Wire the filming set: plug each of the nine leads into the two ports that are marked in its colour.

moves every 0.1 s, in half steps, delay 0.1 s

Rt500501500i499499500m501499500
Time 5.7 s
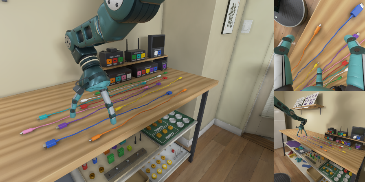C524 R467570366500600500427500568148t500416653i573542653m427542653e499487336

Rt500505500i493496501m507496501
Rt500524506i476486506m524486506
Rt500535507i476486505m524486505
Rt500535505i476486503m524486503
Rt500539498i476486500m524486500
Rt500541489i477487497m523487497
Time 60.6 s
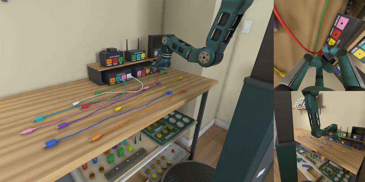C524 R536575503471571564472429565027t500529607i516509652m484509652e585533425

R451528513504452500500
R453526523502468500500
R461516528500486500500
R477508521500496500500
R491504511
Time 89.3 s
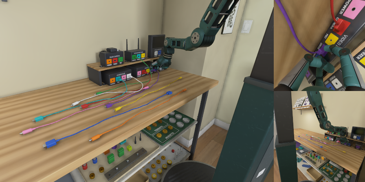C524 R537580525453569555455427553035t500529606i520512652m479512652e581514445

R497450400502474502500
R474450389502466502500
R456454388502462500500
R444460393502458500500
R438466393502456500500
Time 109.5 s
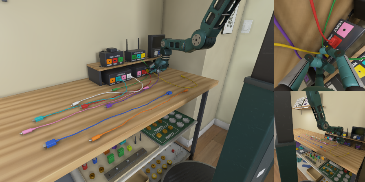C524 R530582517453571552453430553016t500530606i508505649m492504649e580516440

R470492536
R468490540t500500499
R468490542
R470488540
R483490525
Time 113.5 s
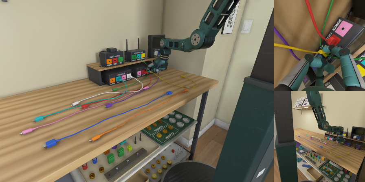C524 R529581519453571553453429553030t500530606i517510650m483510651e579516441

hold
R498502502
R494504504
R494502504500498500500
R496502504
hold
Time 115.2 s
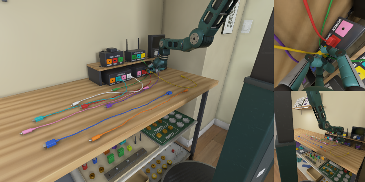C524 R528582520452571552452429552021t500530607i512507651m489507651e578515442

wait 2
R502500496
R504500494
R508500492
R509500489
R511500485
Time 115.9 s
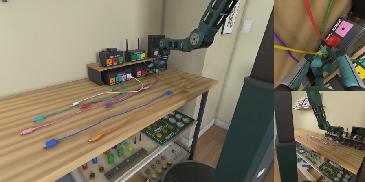C524 R529582519452571553452429552021t500530606i512507651m489507651e579515441

R513498485
R511498487
R508498492
R504500496
hold
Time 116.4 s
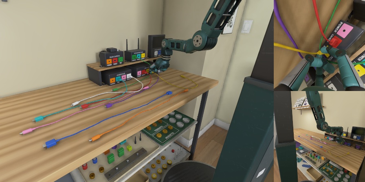C524 R531582516452571552452429552021t500530606i512507651m489507651e581517438

hold
hold
R511496487
R525494473
R532492464
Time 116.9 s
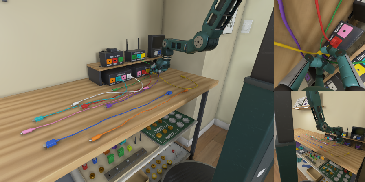C524 R533582514453571552452429552021t500530606i512507651m489507651e582518436

R532492464
R526494469
R521496477
R513498485
R506500494
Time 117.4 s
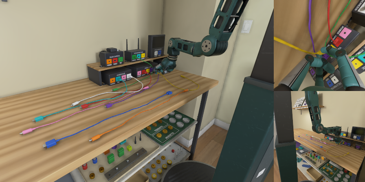C524 R540580506452571552452429552021t500530606i512507651m489507651e588521427

hold
hold
R511492511
R521484525498498500500
R522480535498496498500
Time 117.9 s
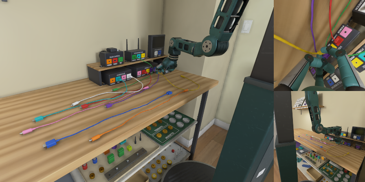C524 R542579507452571552452429552021t500530606i512507651m489507651e588521426

R514482537498496498500
R500486538
R488492537
R478496535
R472498532
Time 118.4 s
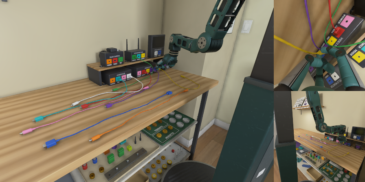C524 R543575517452572550451430552021t500530606i512507651m489507651e586519435

R467502520
R466506504
R467512488
R471516478
R481524477500498500500
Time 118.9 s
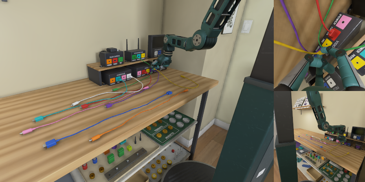C524 R534577519452572550451430552021t500530606i512507651m489507651e582516440

R489526485
R496518494
R498510498
R500504498
hold
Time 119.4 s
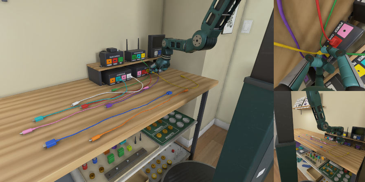C524 R532582516451572550450430552021t500530606i512507651m489507651e581517439

hold
hold
R496496496
R489492491
R487492487
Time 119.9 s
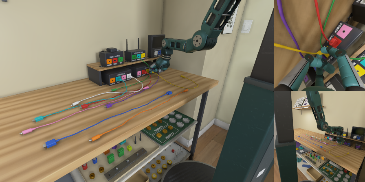C524 R531581515451572550450430552021t500530606i512507651m489507651e581517438

R489492487
R491494488
R494496494
R498498500
R504500508
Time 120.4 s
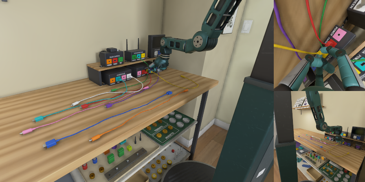C524 R529580513452572550450430552021t500530606i512507651m489507651e581518436

R511500515
R517500519
R517498519
R515496517
R511496513
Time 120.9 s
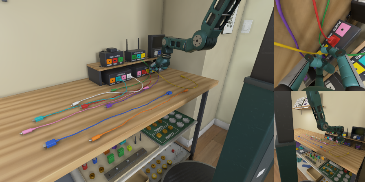C524 R532579517451572550450430552021t500530606i512507651m489507651e581517439

R506496508
hold
R502498502
hold
hold
hold
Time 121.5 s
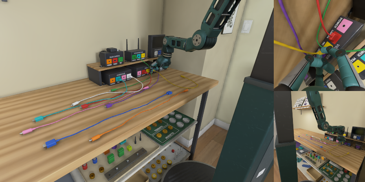C524 R534579519451572550450430552021t500530606i512507651m489507651e581516440

R496506498
R494510494
R491512490
R491512488
R494508492
R496504496
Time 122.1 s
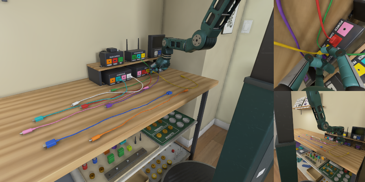C524 R532581517451572550450430552021t500530606i512507651m489507651e581517439

hold
hold
hold
R498500502498504498500
R494500502498508496500
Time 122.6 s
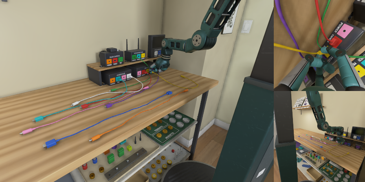C524 R531582517452572550450431552021t500530606i512507651m489507651e581517439

R492500504
R492500506500502500500
R494500506
R494500506
R494500508
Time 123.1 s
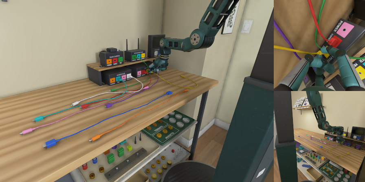C524 R530582518454573551451432554021t500529606i512507651m489507651e579516441

R492500508
hold
hold
hold
R494498508498500498500
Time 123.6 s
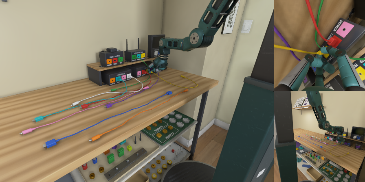C524 R529582519454573551451432554021t500530606i511507650m489507651e578515442

R493498510496500494500
R491498513496500496500
R489500513
hold
hold
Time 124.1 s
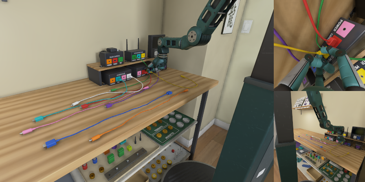C524 R528582520456576549449435556020t500529606i511507650m489507651e576513445

R496498504
R500498502t500500499
R500500502
hold
Rt500500501
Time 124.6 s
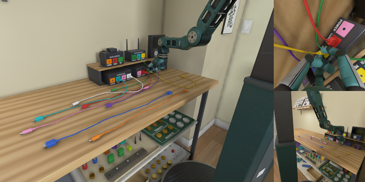C524 R529582519456575549450434556021t500530605i511507650m489507651e577513445

Rt500500502
hold
R496500506
R492500508
R491500513
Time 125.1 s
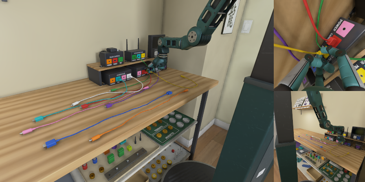C524 R529582520456576549449434556021t500529607i511507650m489507651e576513445

R489500515
hold
hold
R492498508
R496498506
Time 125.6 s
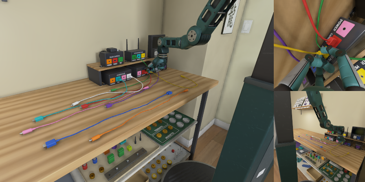C524 R528582520456576549449435556020t500530607i511506650m489507651e576512446

R496500506
hold
hold
hold
Ri499500498m501499498
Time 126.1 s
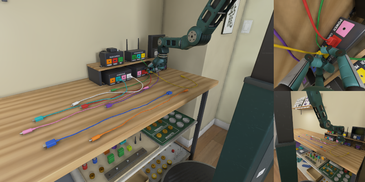C524 R528582520456575549450434556020t500529607i511506650m489507651e576513445

Rt500500499i510506499m490506499
Rt500500498i509505498
Ri510506498m490506498
R500502498i502501502m499501501
Rt500500501i497498504m504498503
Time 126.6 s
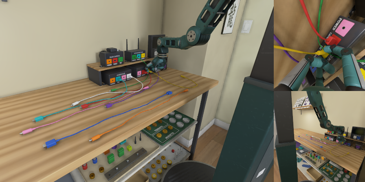C524 R528582521456575549450434556035t500530605i521512648m479512649e576513446

Ri493496503m506497503
Rt500500502i495497502
Rt500500501
hold
hold
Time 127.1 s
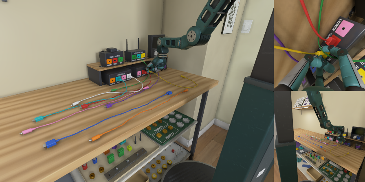C524 R528582520456575549450434556028t500530607i517510652m484509652e576513446

hold
Rm500500501
R502500502
hold
hold
R500500502
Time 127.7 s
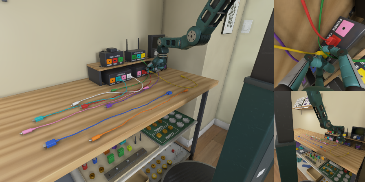C524 R528582520456575549450434556028t500530607i517510653m484509653e576513446

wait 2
R504500498502500502500
R510500491504500504500
R513502487504500504500
R515502483506500504500
R513500487506500504500
